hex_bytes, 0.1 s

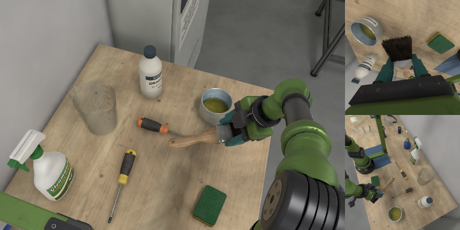R 173 656 365, -37 92 15, 19 23 -96, 50. Camera 1732, 4 85 53, 100 -4 0

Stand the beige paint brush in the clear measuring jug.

72E7467B47E980E6A492E
